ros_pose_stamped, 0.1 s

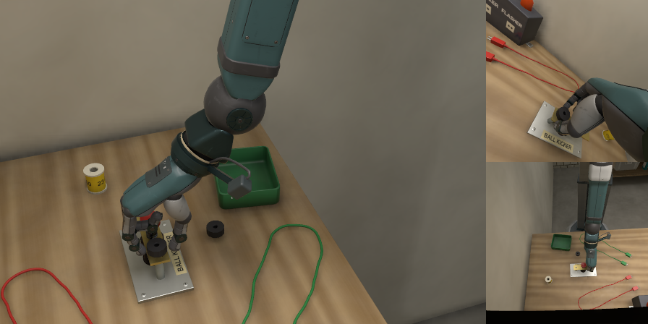R 634 40 929, 0 0 -100, 100 4 0, 17, tips 15 24 124, 15 70 126, 6 44 75. Base. Camera 595 694 1567, -10 -79 -61, -99 12 -1
pose: {position: {x: 0.6343, y: 0.0395, z: 0.9295}, orientation: {x: -0.692, y: -0.722, z: 0.001, w: 0.000}}
gripper: {position: 0.0174}
thumb: {thumb_x: 0.0150, thumb_y: 0.0242, thumb_z: 0.1242}
index: {index_x: 0.0149, index_y: 0.0697, index_z: 0.1257}
middle: {middle_x: 0.0058, middle_y: 0.0436, middle_z: 0.0746}
base: {forward: 0.0000, left: 0.0000, turn_left: 0.000}

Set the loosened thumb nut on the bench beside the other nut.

pose: {position: {x: 0.6345, y: 0.0394, z: 0.9291}, orientation: {x: -0.692, y: -0.722, z: 0.001, w: 0.001}}
gripper: {position: 0.0168}
thumb: {thumb_x: 0.0151, thumb_y: 0.0262, thumb_z: 0.1242}
index: {index_x: 0.0148, index_y: 0.0664, index_z: 0.1256}
middle: {middle_x: 0.0057, middle_y: 0.0437, middle_z: 0.0748}
